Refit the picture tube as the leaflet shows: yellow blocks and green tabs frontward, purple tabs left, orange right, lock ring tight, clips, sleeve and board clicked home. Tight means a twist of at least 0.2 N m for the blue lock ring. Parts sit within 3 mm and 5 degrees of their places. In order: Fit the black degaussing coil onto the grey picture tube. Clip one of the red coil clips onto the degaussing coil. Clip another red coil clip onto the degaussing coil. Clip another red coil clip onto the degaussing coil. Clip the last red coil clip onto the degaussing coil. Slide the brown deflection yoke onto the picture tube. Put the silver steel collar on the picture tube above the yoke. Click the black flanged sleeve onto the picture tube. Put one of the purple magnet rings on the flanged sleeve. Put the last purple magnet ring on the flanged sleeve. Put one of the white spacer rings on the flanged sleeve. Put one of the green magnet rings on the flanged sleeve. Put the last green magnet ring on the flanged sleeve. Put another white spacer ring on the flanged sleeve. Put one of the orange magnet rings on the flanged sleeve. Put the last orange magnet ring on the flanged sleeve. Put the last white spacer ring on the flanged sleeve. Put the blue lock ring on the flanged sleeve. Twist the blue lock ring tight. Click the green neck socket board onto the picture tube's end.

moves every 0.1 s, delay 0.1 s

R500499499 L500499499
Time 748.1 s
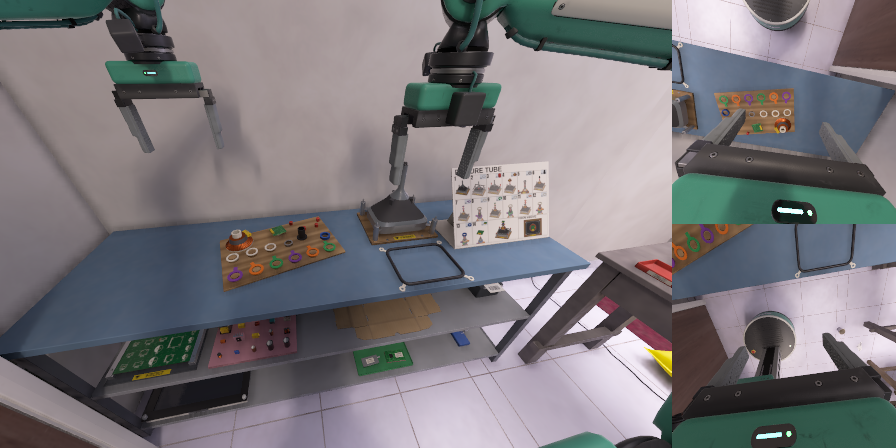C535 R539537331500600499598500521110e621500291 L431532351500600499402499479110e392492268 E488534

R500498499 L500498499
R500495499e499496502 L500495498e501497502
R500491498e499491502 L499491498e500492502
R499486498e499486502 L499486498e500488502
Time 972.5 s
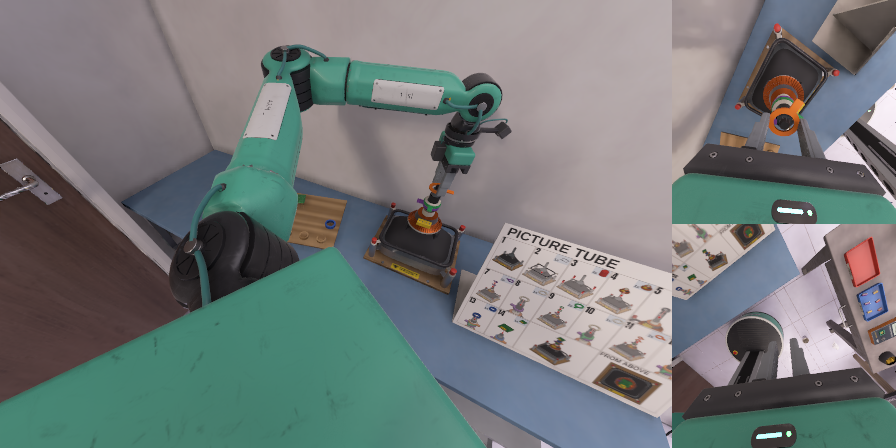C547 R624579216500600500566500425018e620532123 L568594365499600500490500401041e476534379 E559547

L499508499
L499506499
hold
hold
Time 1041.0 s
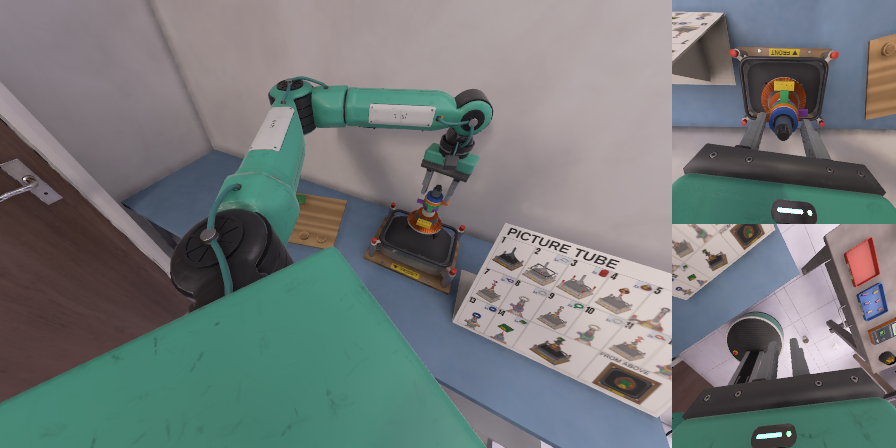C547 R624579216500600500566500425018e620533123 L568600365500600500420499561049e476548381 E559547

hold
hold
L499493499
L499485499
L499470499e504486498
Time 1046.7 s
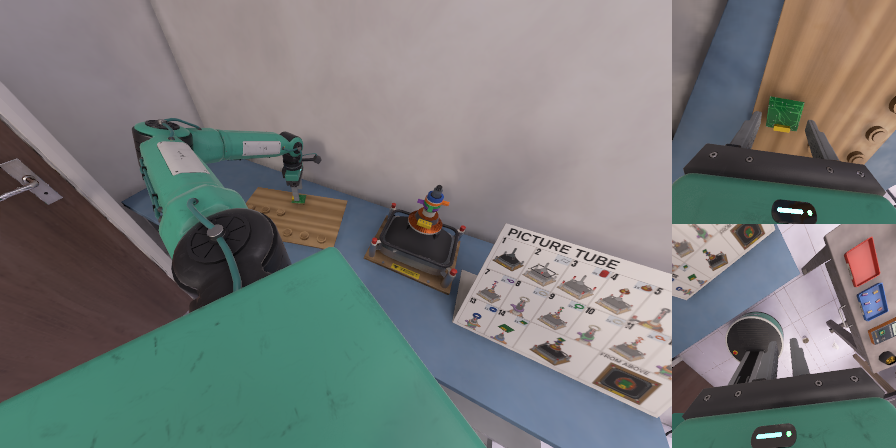C547 R625579216500600500566500425018e620533123 L461649427501600500495500400065e408560358 E559547

L499509498
L499514499
L500515499
L500512499
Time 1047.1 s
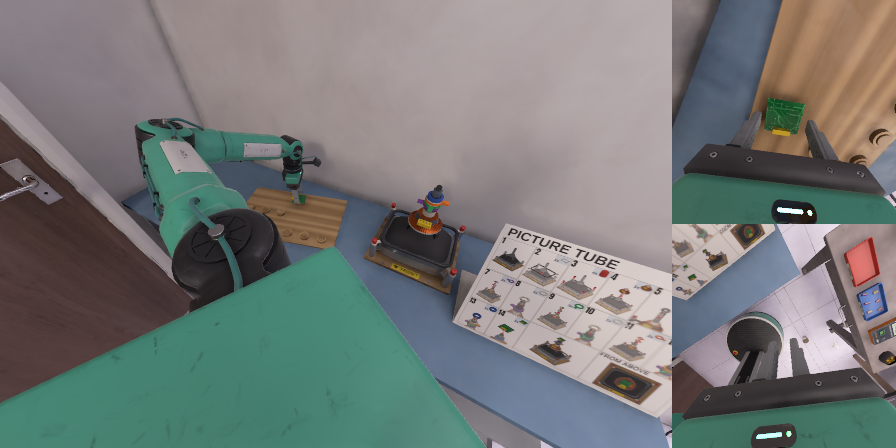C547 R625579216500600500566500425018e620533123 L460653427500600500495500400065e409560359 E559547

L500506499
L500502499
hold
hold
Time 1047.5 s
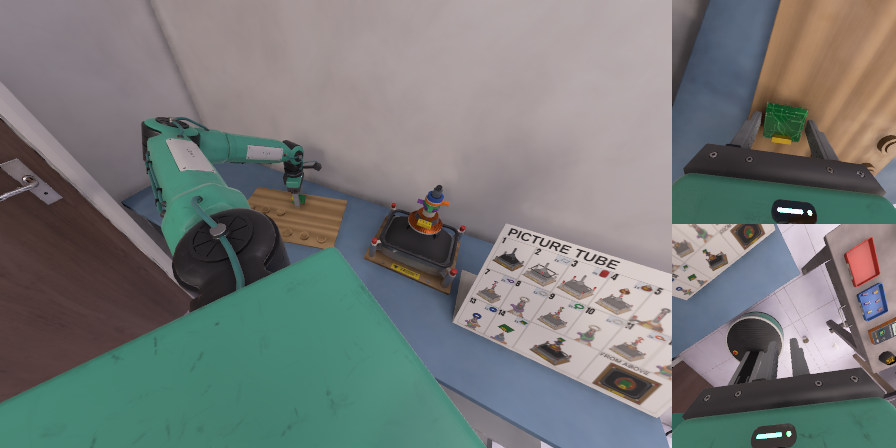C547 R625579216500600500566500425018e620533123 L461657427501600500495500400065e411560360 E559547

L499498499500500500460
L499498499500500500460
L500498499500500500460
L500498499501500500490
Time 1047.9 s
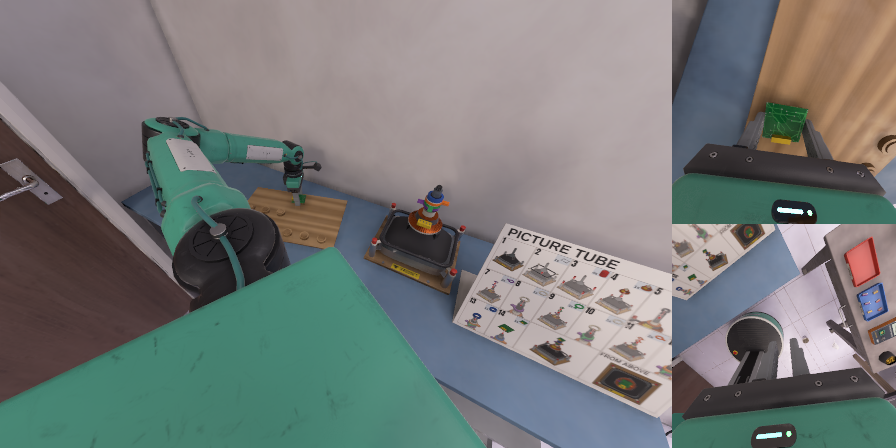C547 R625579216500600500566500425018e620533123 L460657427501600499496500400055e411560360 E559547

L500499499501500500490
L499499498500500500490
hold
hold
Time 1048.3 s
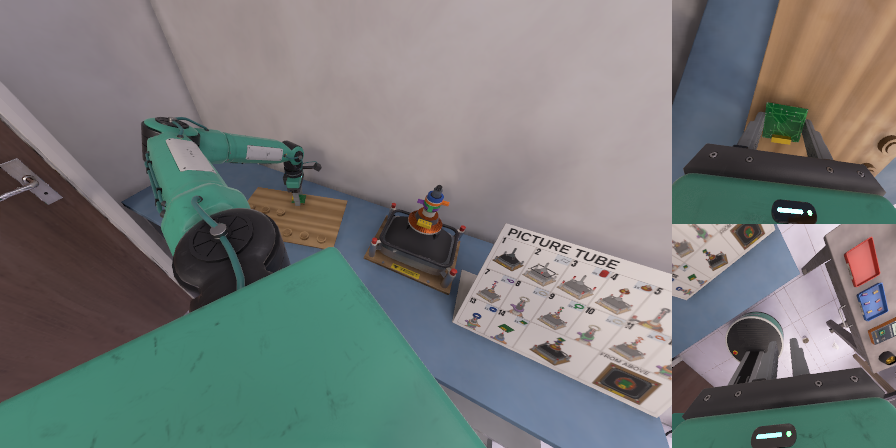C547 R625579216500600500566500425018e620533123 L460657427501600500495500400054e411560360 E559547

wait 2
L500492499
L502484498
L510476493500497500500e494502495
L520472487500494500500e495503496
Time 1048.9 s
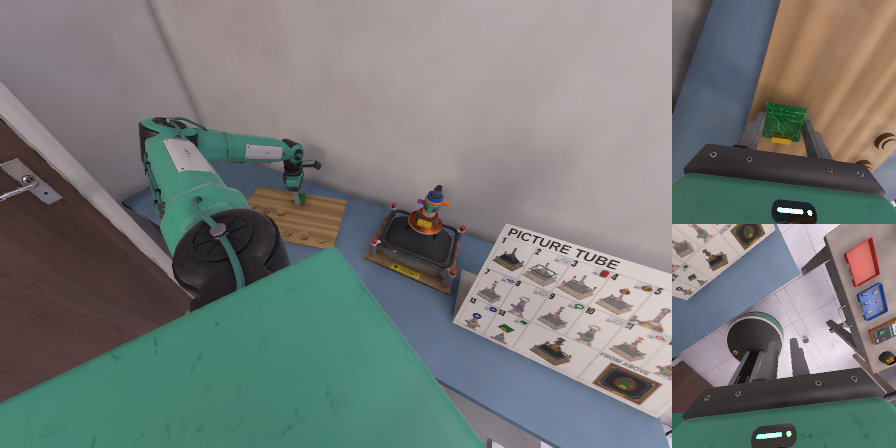C547 R625579216500600500566500425018e620533123 L461653426500600500496500400054e409560358 E559547

L531470481500491501500e498502498
L539469476500488501500
L542470474500487500500
L542471474499487500500
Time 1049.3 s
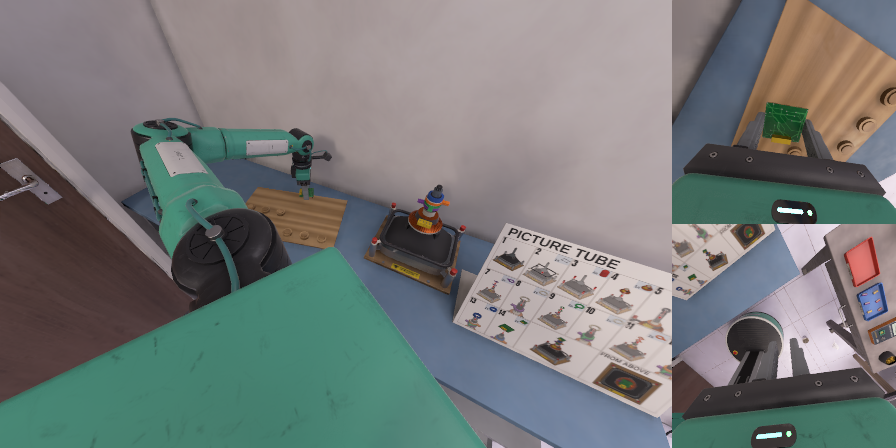C547 R625579216500600500566500425018e620533123 L473642420500600500508500400054e409560358 E559547

L542471474499488500500
L542470474500488500500
L542470474500487500500
L542471474500487499500
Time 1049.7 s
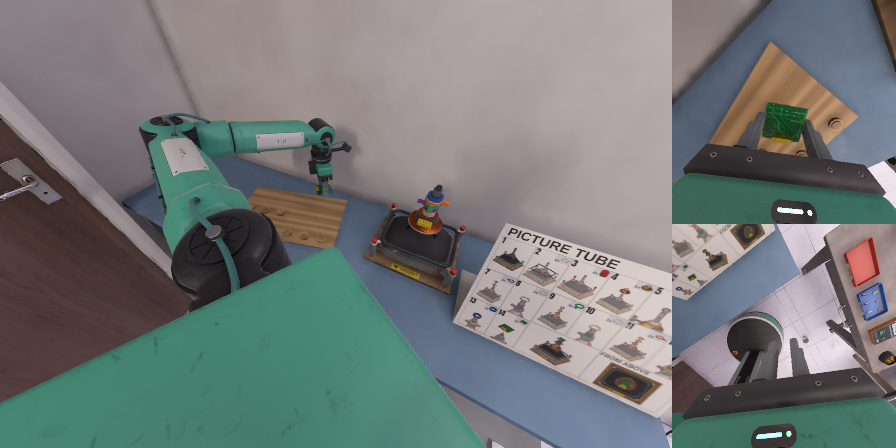C547 R625579216500600500566500425018e620533123 L491630409500600500526501404054e413559361 E559547

L542471474500487499500
L541471474499488500500
L542471474499488500500
L542471474500487500500
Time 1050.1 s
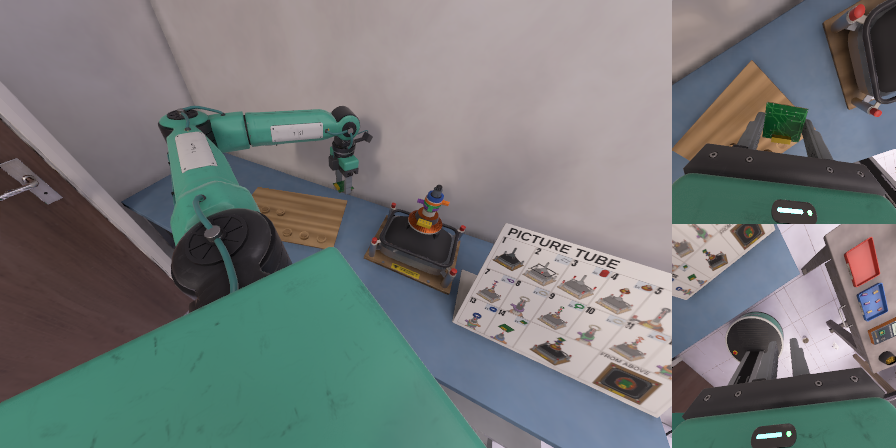C547 R625579216500600500566500425018e620533123 L509618399500600500544500410054e421558367 E559547

L542470474500487500500
Re501501501 L542470473500487500500e537488516
L542470474500487500500
L542470474500487500500
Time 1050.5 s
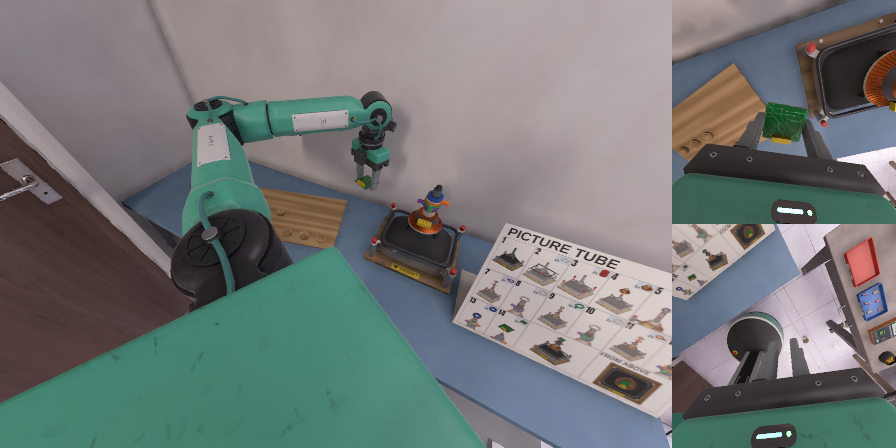C547 R625579216500600500566500425018e620533123 L526607389500600500560500420054e434555374 E559547

L541472474499488500500
L542470474500487500500
L542470474500487500500e546480507
Re500498501 L542471474500487500500
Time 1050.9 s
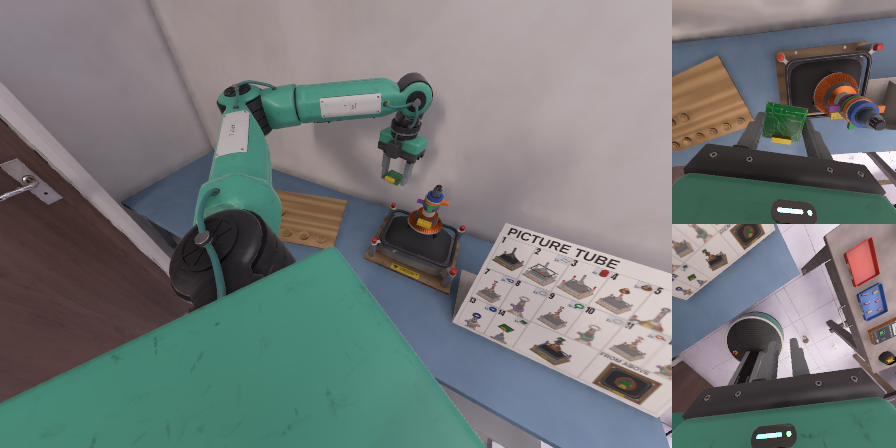C547 R625579216500600500566500425018e620533123 L544595379500600500574501433054e452549379 E559547

L540472475500488500500
L537475476500489499500
L530485481500491499500
L522497486500493500500
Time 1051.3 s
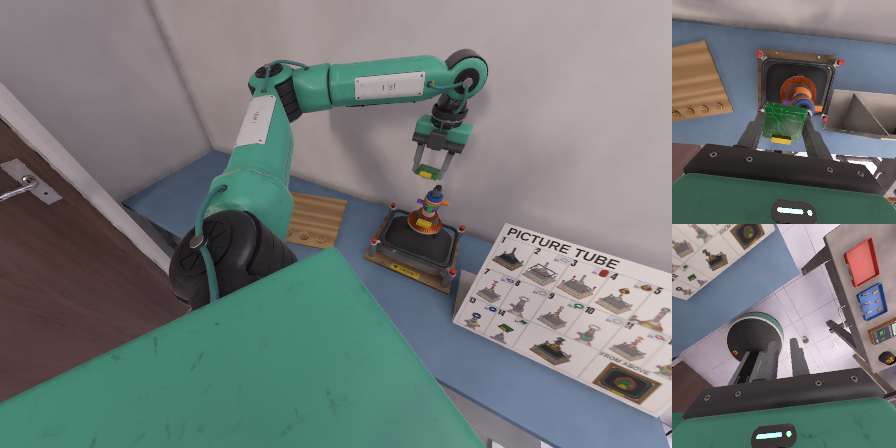C547 R624579216500600500566500425018e620532123 L562583368499600501585501447054e470540380 E559547

L512507492500496500500
L504511497
L500508499
L499503499
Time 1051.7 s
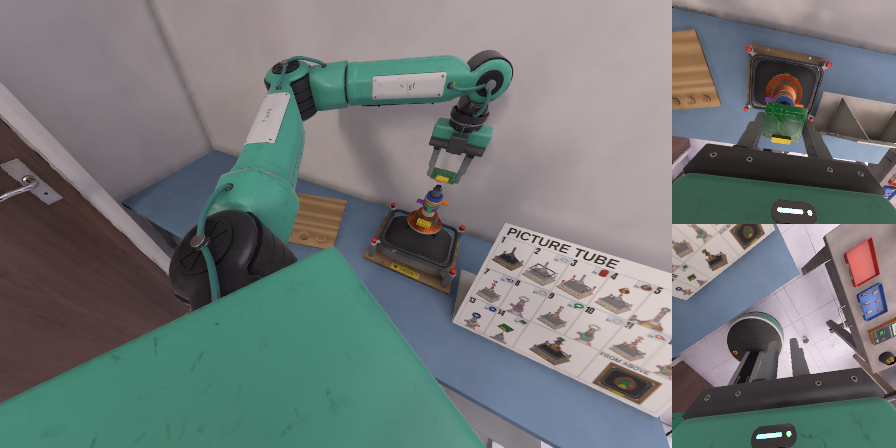C547 R624579216500600500566500425018e619532123 L568585365499600501588501453054e477539380 E559547

hold
hold
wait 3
L498500500
hold
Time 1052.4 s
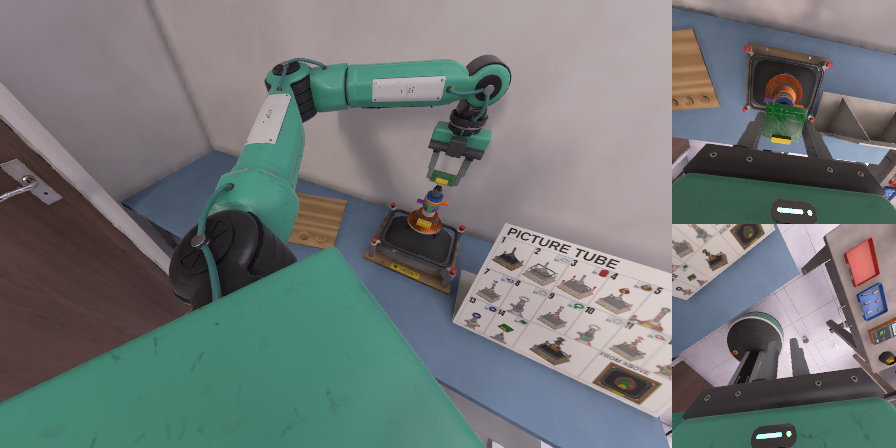C547 R624579216500600500566500425018e620532123 L568586365500600500588501453054e477540380 E559547

hold
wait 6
L499501499500499500500
L499504499
L499506499
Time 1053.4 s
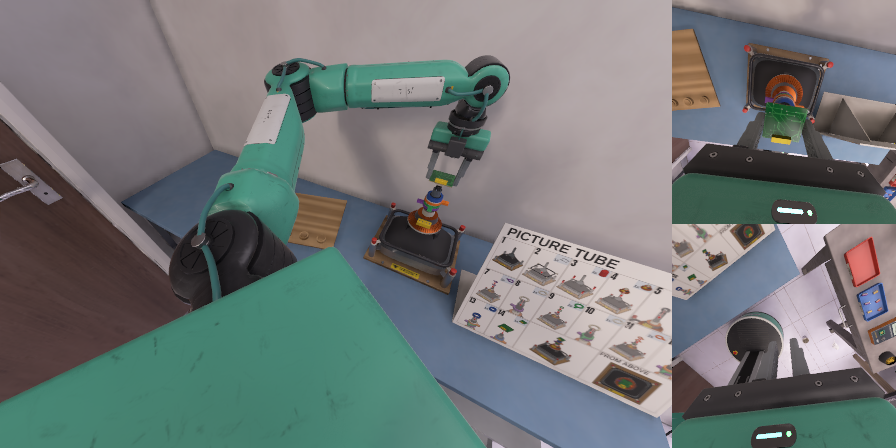C547 R624579216500600500566500425018e620532123 L568587365500600500588501453054e477540380 E559547

L499505499
L499504500
L499503500
L499502499
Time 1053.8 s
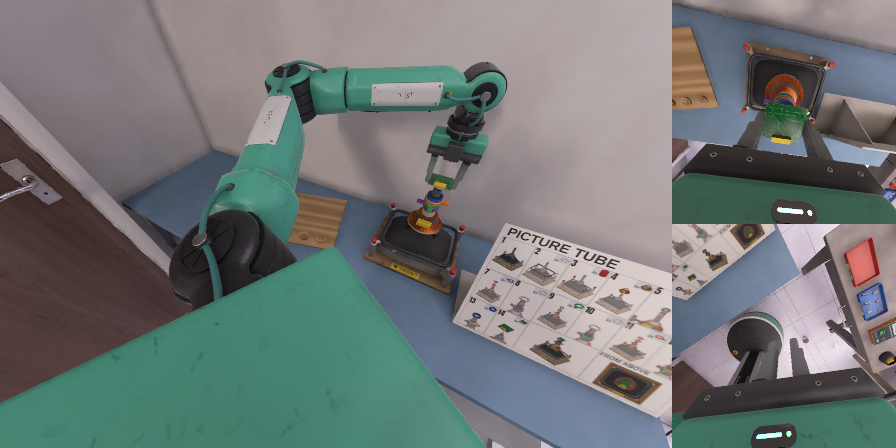C547 R624579216500600500566500425018e620532123 L568589365499600500588501453054e477541380 E559547

hold
hold
hold
L499501500
L499504500
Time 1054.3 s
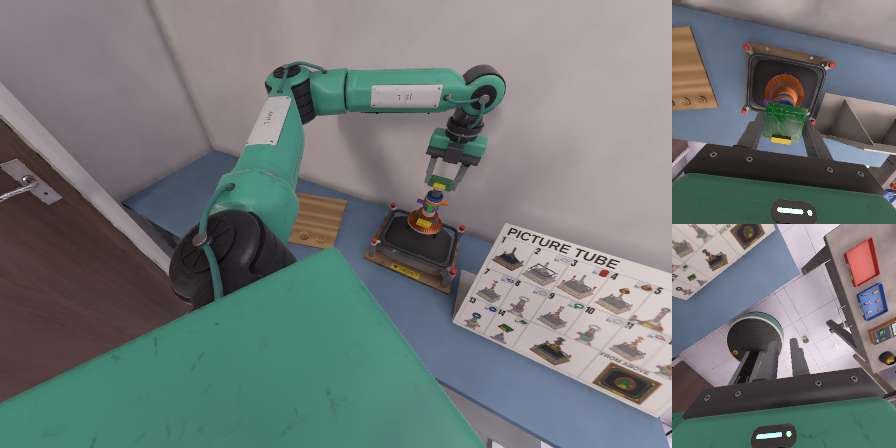C547 R624579216500600500566500425018e620532123 L568590365499600500588501453054e477541380 E559547

L499507500
L499507500
L499509500
L499511500
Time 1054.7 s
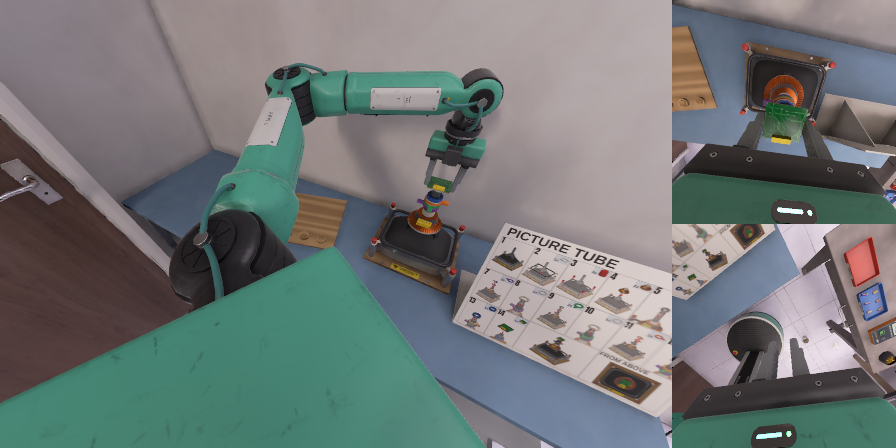C547 R624579216500600500566500425018e620533123 L568591365500600501588500453054e477542381 E559547

hold
hold
L499507501
L499503500
L499499500
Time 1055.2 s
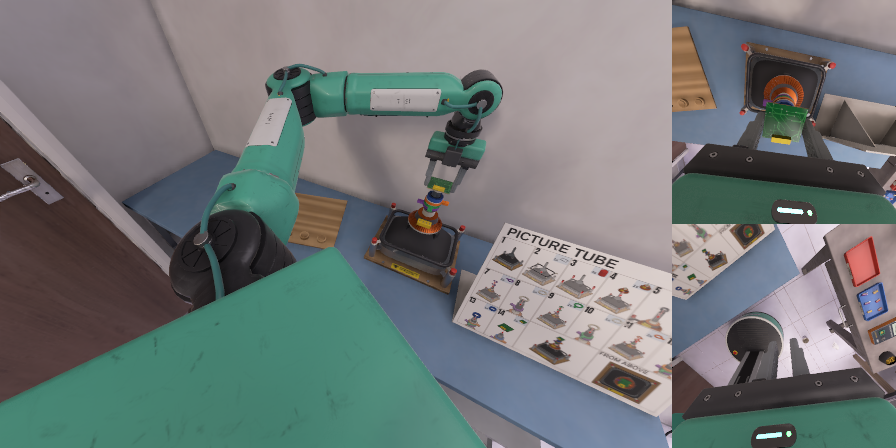C547 R625579216500600500566500425018e620533124 L568591365500600501588500453054e477542381 E559547

L499496500
L499495500
hold
hold
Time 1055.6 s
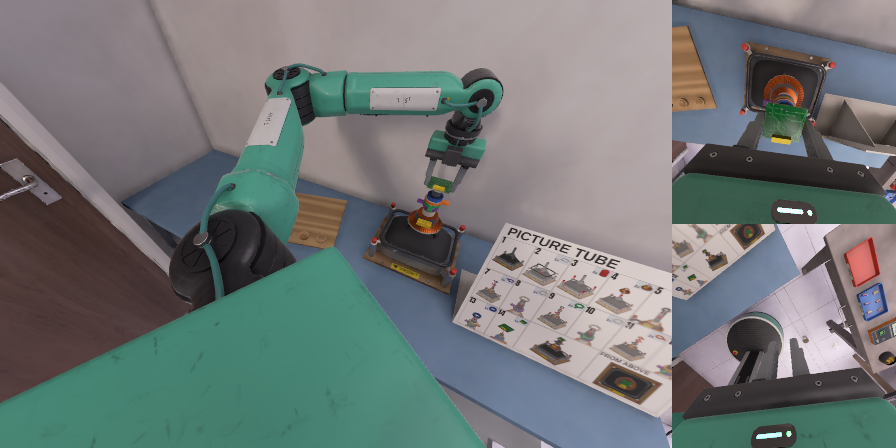C547 R624579216500600500566500425018e620532123 L568591364500600501588500453054e476542380 E559547

L499495500500500501511
hold
hold
hold
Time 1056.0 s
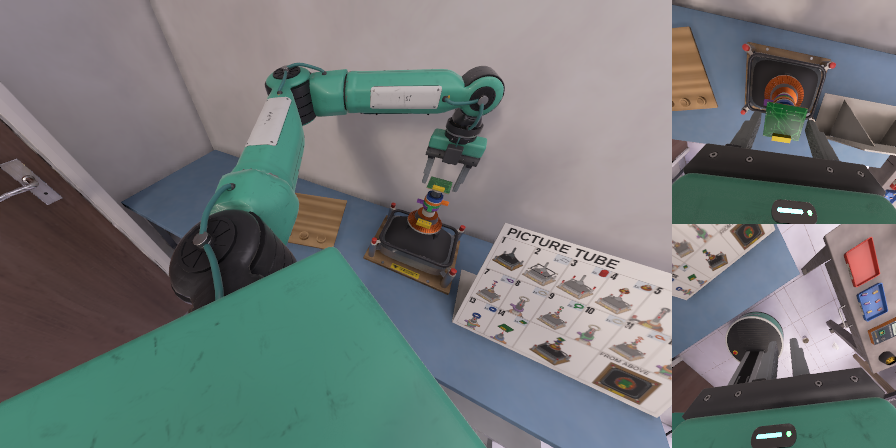C547 R624579216500600500566500425018e620532123 L568590365500600501589501453065e476542381 E559547

L499497500
L499492500
L499482499
L498472498
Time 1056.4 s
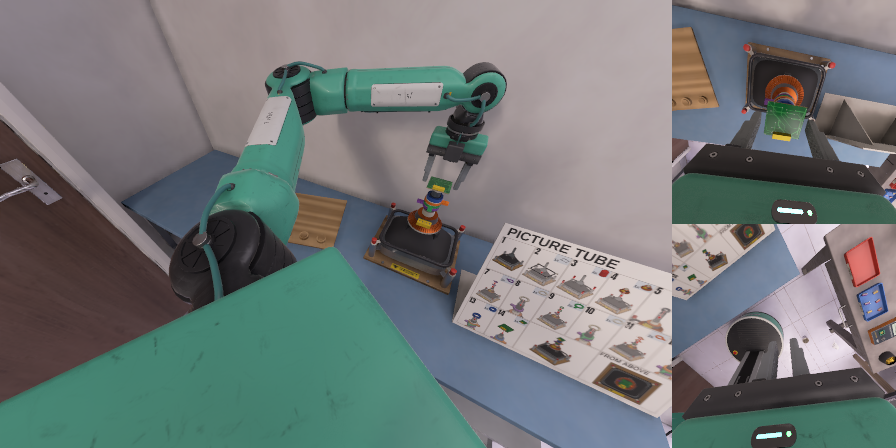C547 R624579216500600500566500425018e620532123 L568588365499600500588501453065e477541380 E559547

L495468492
L491472483
L485479472
L479485463e493490498
